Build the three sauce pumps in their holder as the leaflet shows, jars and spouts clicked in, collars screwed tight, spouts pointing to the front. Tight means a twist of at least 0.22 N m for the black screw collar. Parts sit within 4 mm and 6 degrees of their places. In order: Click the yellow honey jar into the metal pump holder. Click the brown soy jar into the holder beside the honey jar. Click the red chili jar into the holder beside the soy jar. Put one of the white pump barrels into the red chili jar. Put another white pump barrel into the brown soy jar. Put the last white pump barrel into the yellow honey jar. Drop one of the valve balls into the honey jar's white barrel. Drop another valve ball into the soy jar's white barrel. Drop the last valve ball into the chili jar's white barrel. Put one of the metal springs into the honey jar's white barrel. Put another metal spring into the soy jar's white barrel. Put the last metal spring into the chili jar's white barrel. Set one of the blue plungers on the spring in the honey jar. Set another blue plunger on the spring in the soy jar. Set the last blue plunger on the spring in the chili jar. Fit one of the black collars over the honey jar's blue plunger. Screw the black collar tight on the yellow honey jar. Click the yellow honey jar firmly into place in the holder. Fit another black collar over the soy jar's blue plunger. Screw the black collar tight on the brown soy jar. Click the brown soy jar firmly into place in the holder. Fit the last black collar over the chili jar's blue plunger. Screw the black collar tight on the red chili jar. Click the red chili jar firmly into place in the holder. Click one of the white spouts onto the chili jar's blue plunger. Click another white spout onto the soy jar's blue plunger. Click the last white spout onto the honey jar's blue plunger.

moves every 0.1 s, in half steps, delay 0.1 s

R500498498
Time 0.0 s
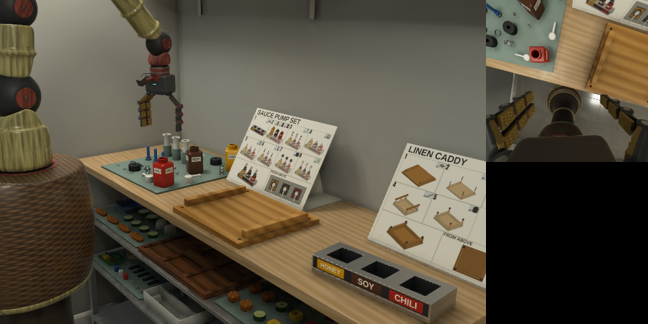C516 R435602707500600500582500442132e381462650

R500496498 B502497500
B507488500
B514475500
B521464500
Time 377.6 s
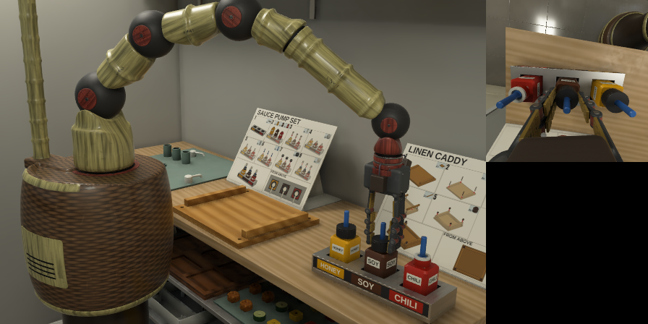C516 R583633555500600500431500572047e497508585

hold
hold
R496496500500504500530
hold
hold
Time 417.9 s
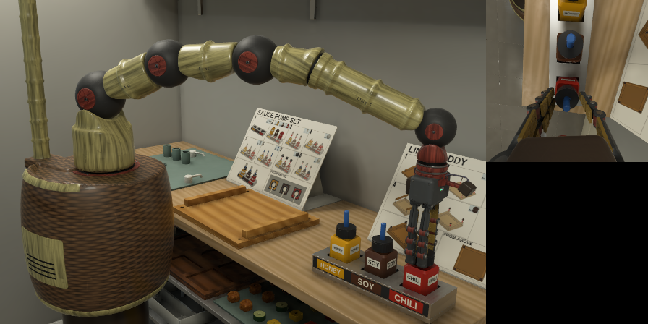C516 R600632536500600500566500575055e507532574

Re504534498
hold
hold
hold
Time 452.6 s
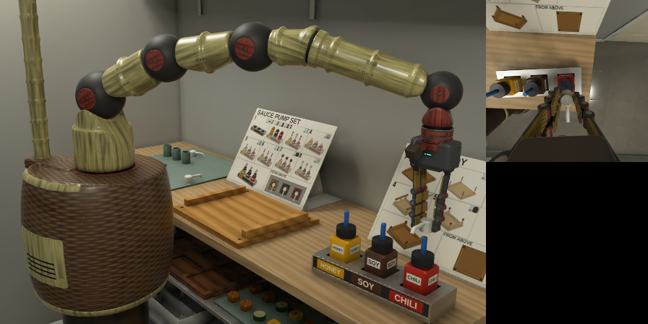C516 R601612535500600500567500426028e505524575

hold
hold
R494496502
R492496503
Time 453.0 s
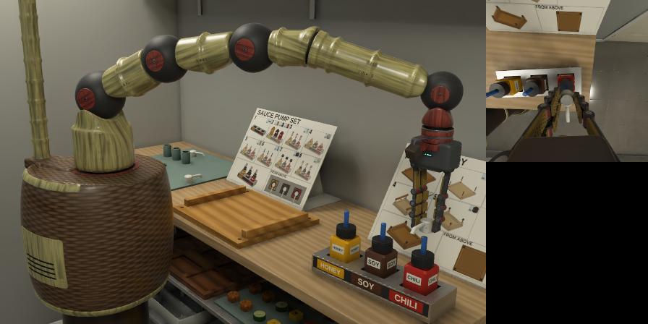C516 R601613535499600500567500426028e505524575

hold
hold
hold
R496510500500500498500
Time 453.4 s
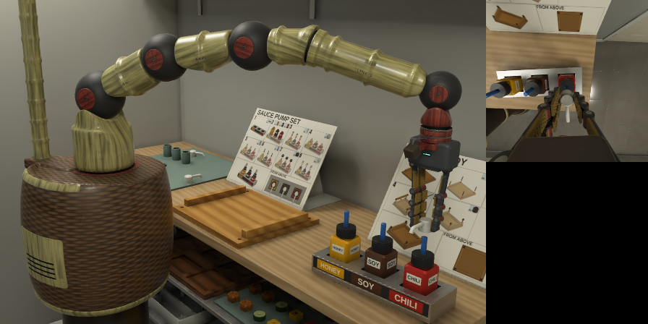C516 R600613536500600500567500426028e505524575

R498522502
R496524502
R498520500
R496518500
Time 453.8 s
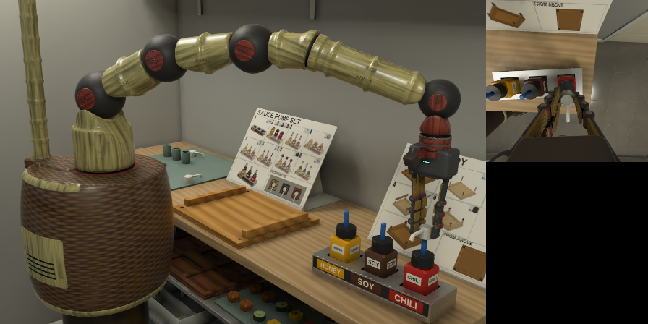C516 R601618536500600500567500426028e505526575

R494518502
R494516502
R492524501
R494524500502500500500
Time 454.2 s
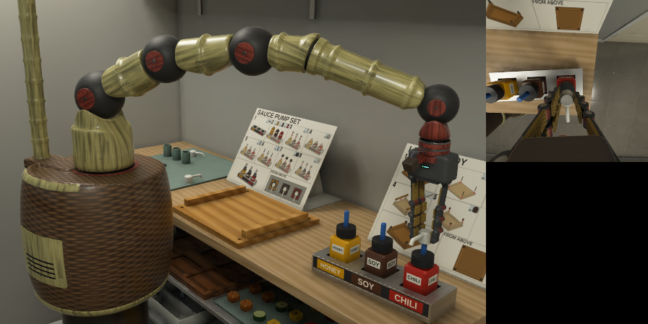C516 R601620536501600500567499426028e505527575

hold
R496514500
R496504502
R496496502
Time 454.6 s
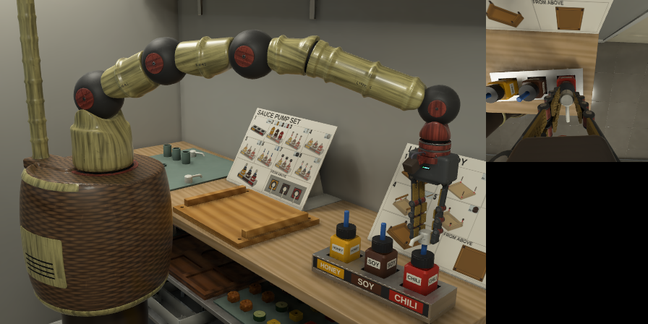C516 R601620536500600501567500426028e506529574

R496490500
R496488500
hold
hold
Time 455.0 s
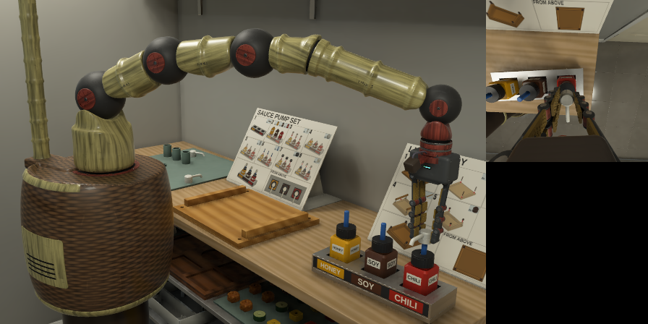C516 R601619536500600501567501426028e505527575

hold
R496496500
R498502500
hold
hold
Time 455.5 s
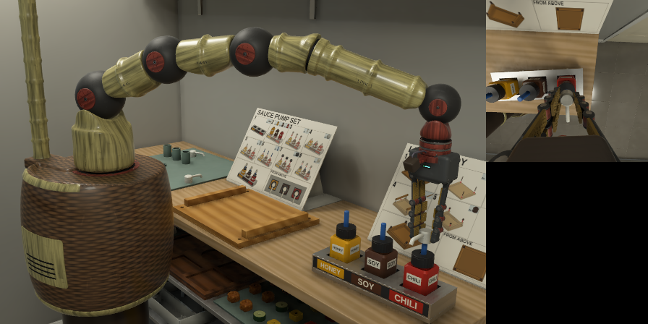C516 R601620536500600501567501426028e506528575

hold
R496498500498500498518
hold
hold
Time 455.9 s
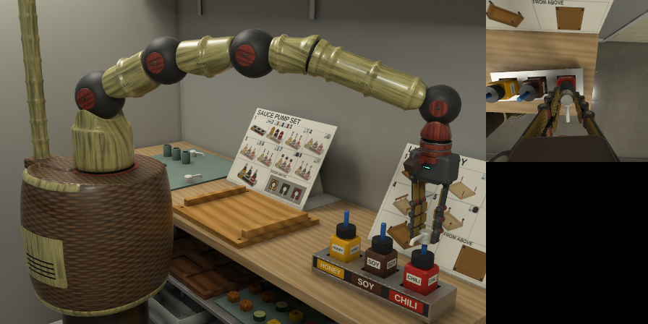C516 R601620536500600500567500426028e505527575

hold
hold
R496498500
hold
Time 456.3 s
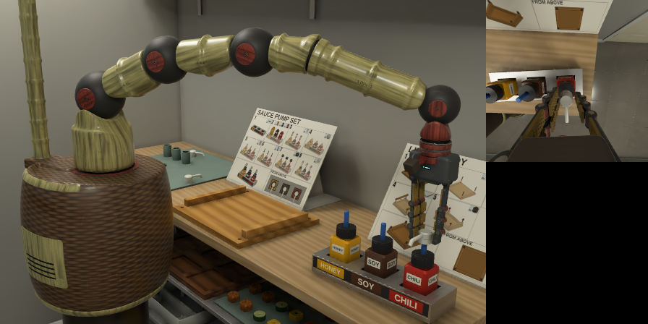C516 R601620536501600500567500426042e505527575

hold
R494492500
R494470500
R492444505500498500500
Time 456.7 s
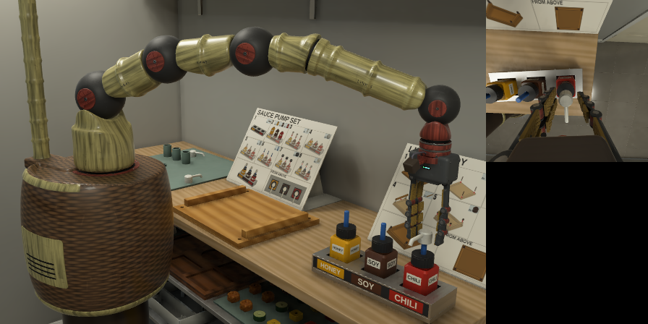C516 R601619535501600500567500426046e505526575

R476432530500488500500
R456444559502476500500
R442466580500468500500
R436488588500464500500
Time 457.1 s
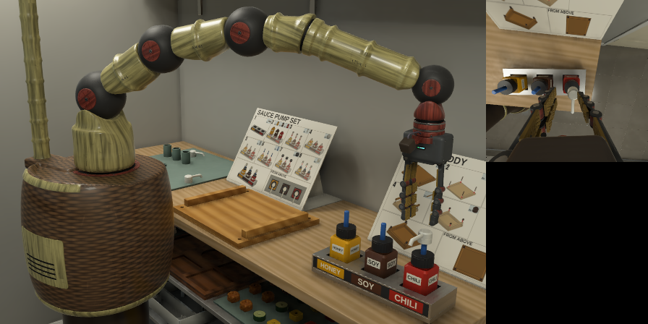C516 R596608544501600500575499434046e498507581

R433502591500464502500
R433502589502464502500
R435502590502462502500
R433500589502462502500
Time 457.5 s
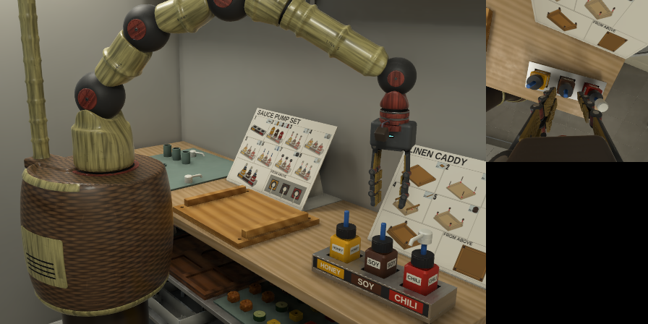C516 R582609563501600500590499456046e489493592

R433500589502464502500
R433500591502464502500
R433502591502462502500
R433504589500462500500
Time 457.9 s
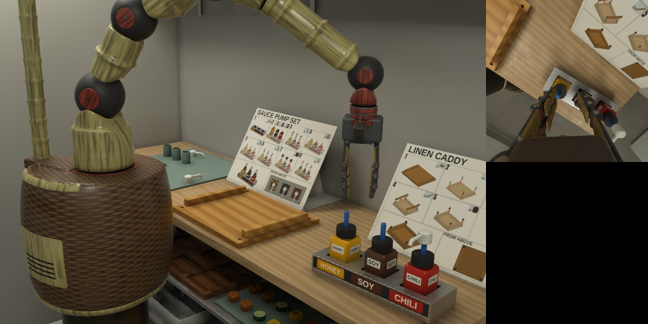C516 R569610582501600500598499482046e480483601

R435506590500464500500
R435508590502464502500
R435510590502464502500
R433512589502464502500
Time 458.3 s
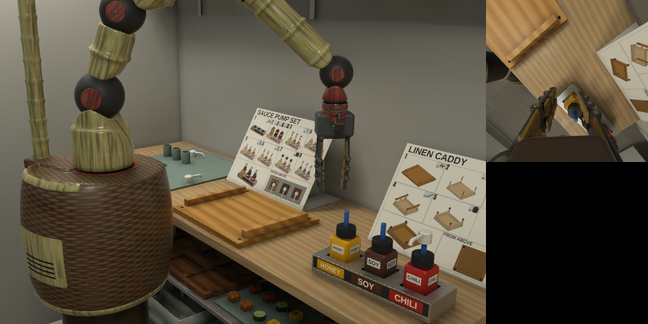C516 R555612602500600500600500510046e472477610

R435512590502464500500
R435512590502464500500
R435510590502462500500
R433510589502462502500
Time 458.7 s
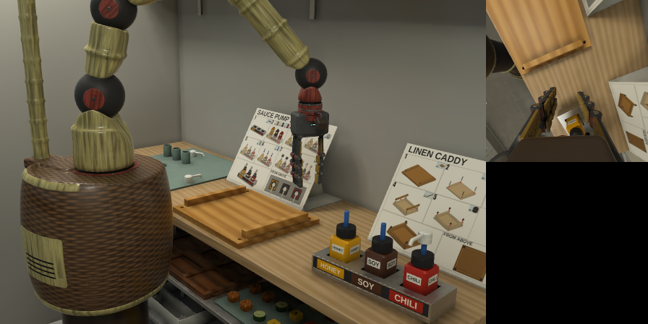C516 R542615621501600500593499536046e465473619

R435512590502464502500
R435512590502464500500
R435512590502464500500
R433512589502464500500
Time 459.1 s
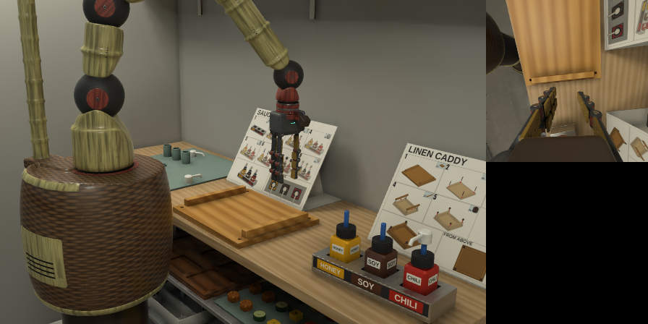C516 R529618640500600500580500560046e459471627

R433512589502464502500
R435512590502462502500
R437510590502462500500
R437512592502464500500
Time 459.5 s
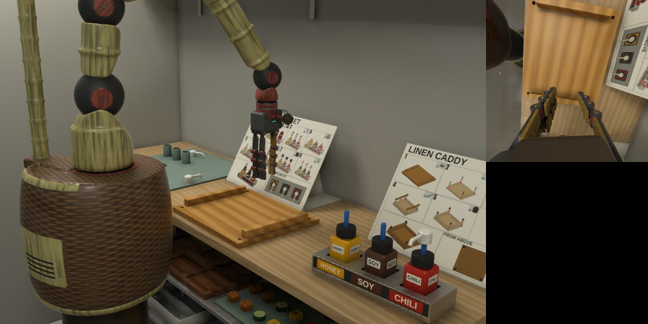C516 R515622659500600500561500579046e454471636

R435512590502464502500
R435512590502464502500
R435512590502464500500
R435512592502464500500
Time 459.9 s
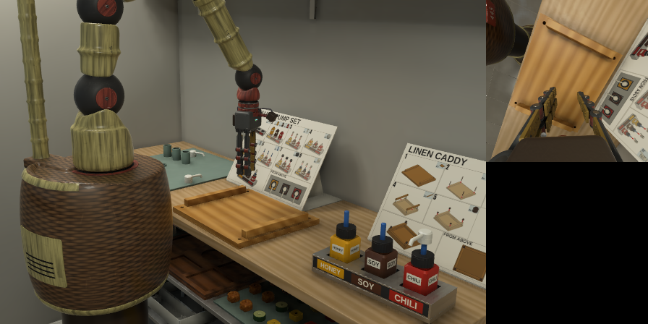C516 R502625679500600499538501593046e449472646

R435512592502462500500
R437512592502462502500
R437512590502464502500
R437512590504464502500
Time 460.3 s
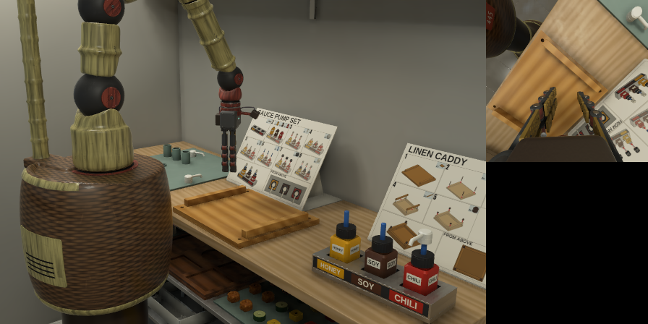C516 R488628698500600499511501599046e445474656

R439512590504464502500
R439512590502464500500
R439512590502462500500
R437512590502462502500
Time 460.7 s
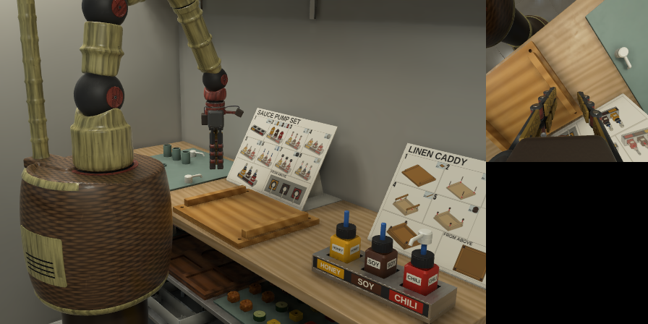C516 R475631717501600499485501599046e440478668

R437512592504464502500
R439512592504464502500
R439512590502464502500
R442514588502464502500
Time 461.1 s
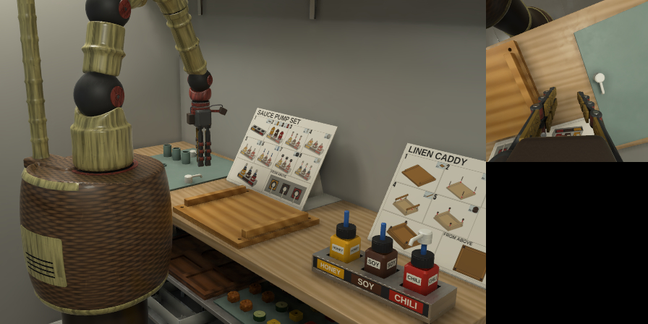C516 R462635737500600499458501591046e434484679

R444522582502466500500
R453532571502470500500
R473542540
R493542514504494502500
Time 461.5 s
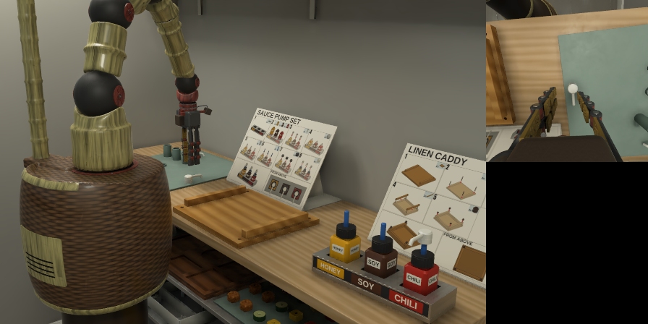C516 R450641753501600498438502579046e430492690

R502526498
hold
R500498496
hold
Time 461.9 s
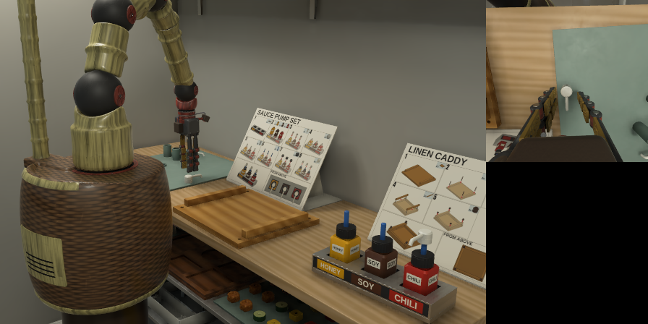C516 R450646754500600500438500578046e431494691

hold
hold
R504496498
hold
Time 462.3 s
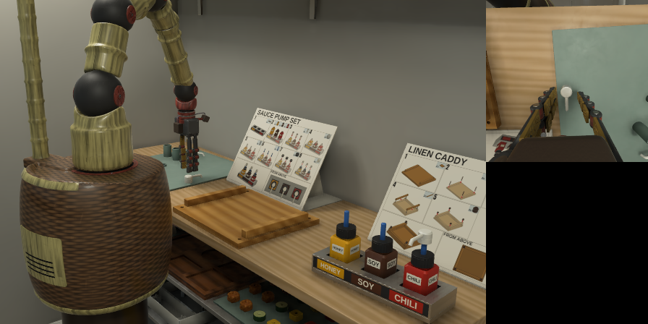C516 R450646754500600500438500578046e431494691

R504496496
hold
R500496496
hold
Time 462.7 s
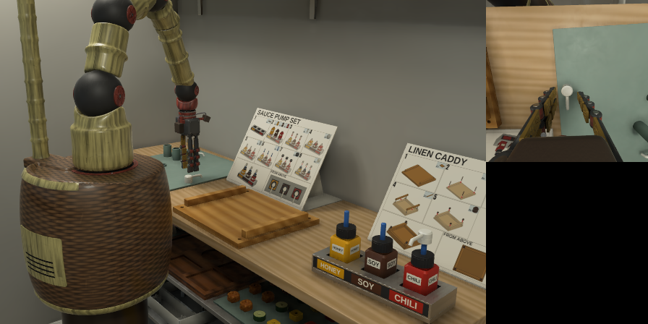C516 R451646754500600500438500578046e431494691

R498504496500502500500
R498520496
R498534496500504500500
R498538498
R500534498
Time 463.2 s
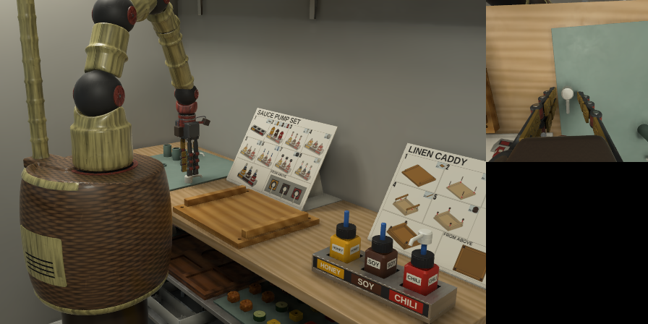C516 R450652753500600500440500580046e432499694

R500526496
R500514496
hold
hold
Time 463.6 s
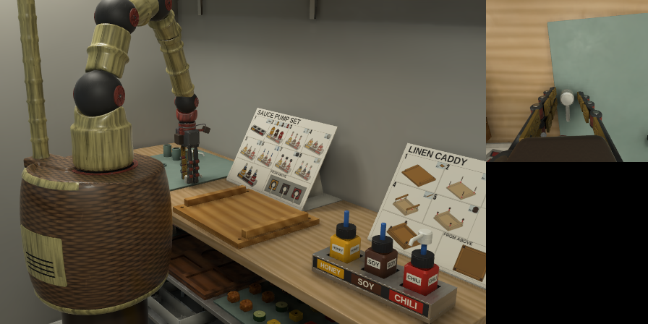C516 R450657753500600500440500580046e432501696

hold
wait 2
R500498498500500500475
hold
R500496498
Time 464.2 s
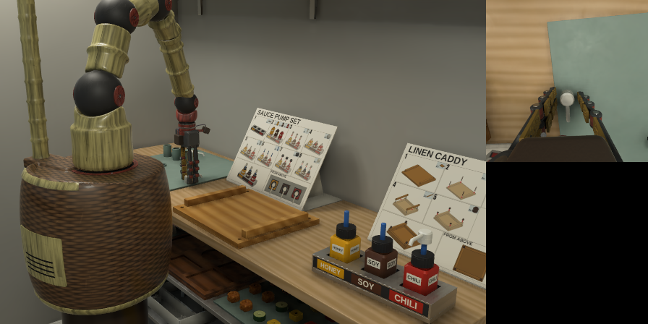C516 R450657753500600500440500580046e432502696

hold
hold
hold
hold
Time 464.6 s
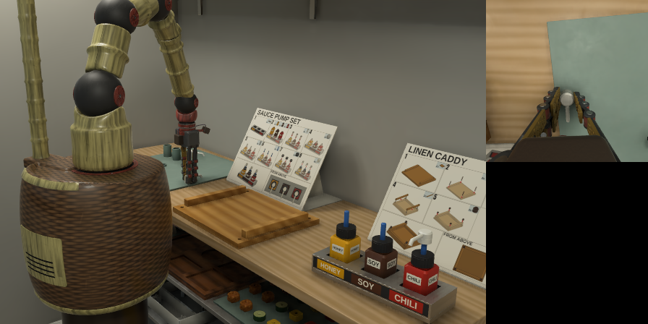C516 R450657754500600500440500580029e432501696

hold
hold
R500496496500500500490
R502494496
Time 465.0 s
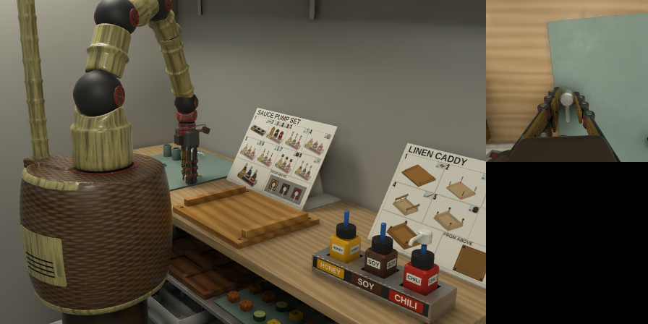C516 R450657754500600500440500580028e432501696

R505474490500502500500
R512452479500508500500
R529448454500520500500
R549458425500532500500
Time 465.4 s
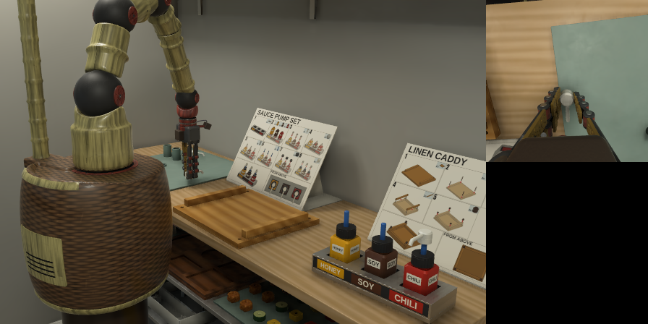C516 R453650749500600500445500584028e433495691

R558468412500538500500
R561470410500538500500
R558470412498538500500
R556470412498538500500
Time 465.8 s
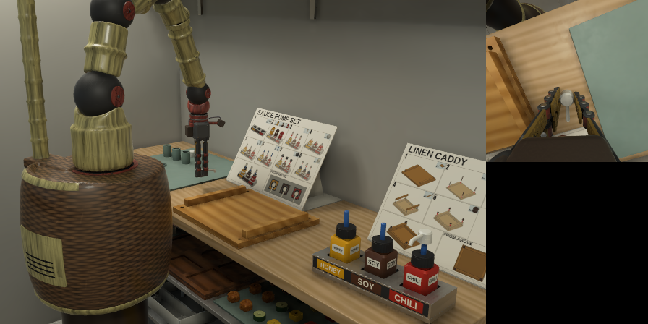C516 R466644731499600501471499596028e440487678

R557470410498538498500
R559470410498540498500
R561470410498540500500
R561470410496538500500
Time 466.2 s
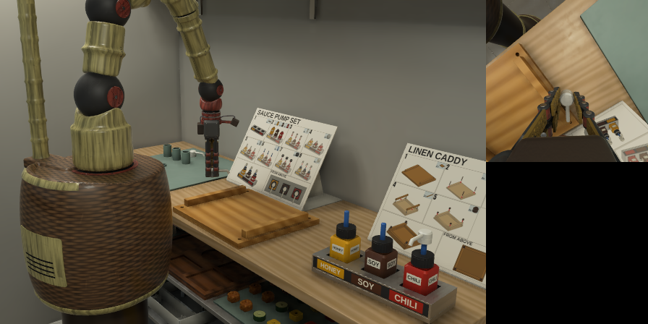C516 R478638712500600501499499600028e445480666

R560470412498538500500
R558470412498538498500
R559470410498538500500
R558470412498540500500
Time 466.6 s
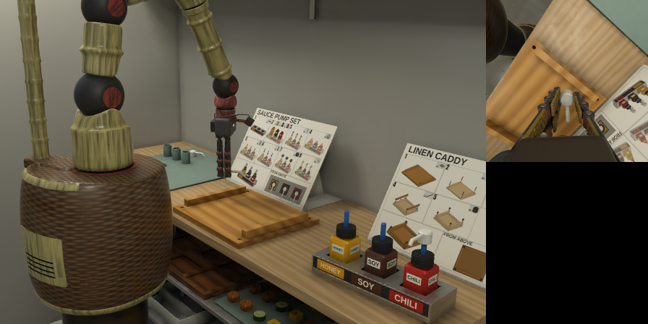C516 R490632694499600501527499596028e449475654

R558470412498540500500
R560470412496538498500
R560470412496538498500
R558470412498540500500
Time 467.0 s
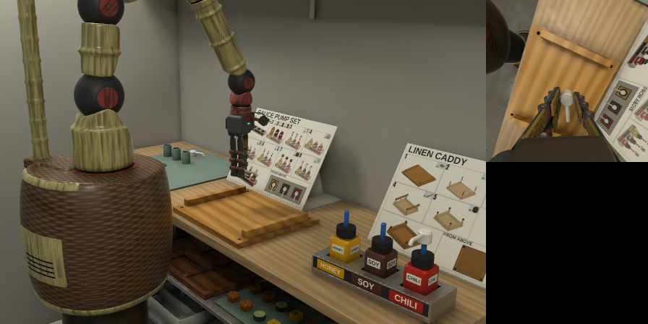C516 R503627675500600501553500585028e451472643

R557472410498540500500
R559472410498538500500
R558474412496538498500
R558476414496538498500
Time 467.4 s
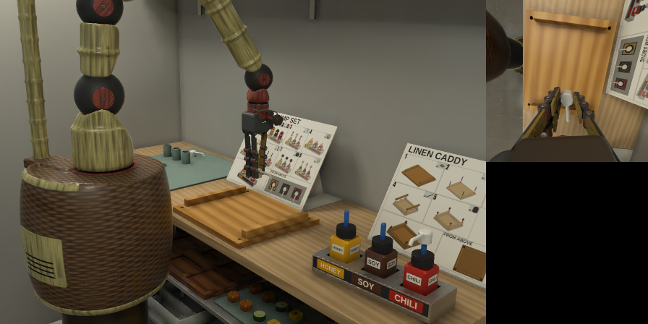C516 R515621656499600501575500567028e454470633

R558480414498540500500
R558482412498540500500
R559484410498538500500
R558484412496538498500
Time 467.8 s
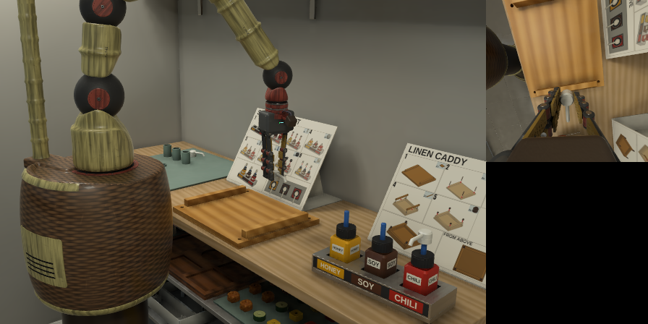C516 R528618638499600501590500543028e459471625

R556484412496540498500
R556484414498540498500
R556484412498538500500
R558484412498538500500
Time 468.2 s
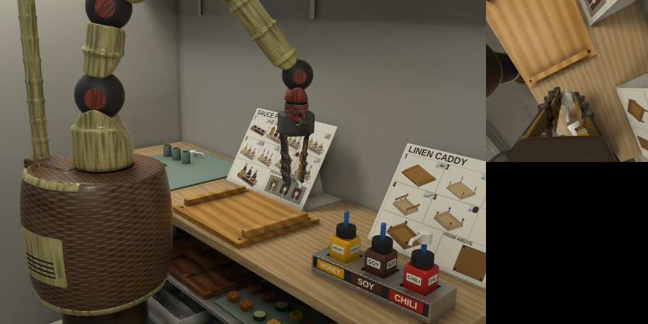C516 R540615619499600501599500515028e465473617

R558484412498538500500
R556486412498538498500
R556484412498538498500
R554484414498540498500
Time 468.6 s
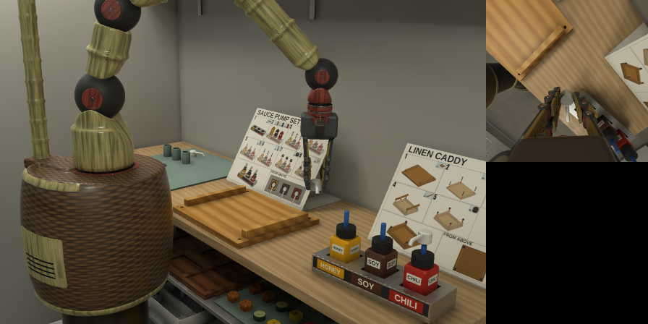C516 R553613601499600501599501487028e472477608

R556484414498540500500
R556484414498538500500
R556484412498538498500
R554484412498538498500
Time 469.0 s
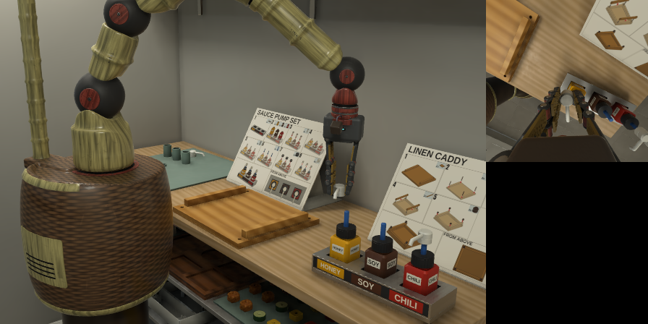C516 R565610582499600501591501459028e480483600

R554484414498538498500
R554484414498538498500
R554486414498538498500
R552492418498538500500
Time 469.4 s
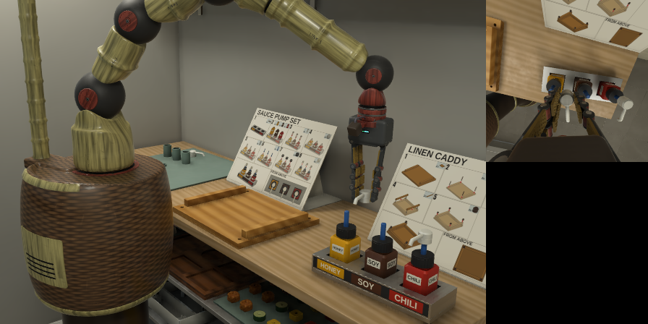C516 R577607564500600500576501435028e487491591

R536514440498526500500
R518534469500514498500
R503528492
R496508500
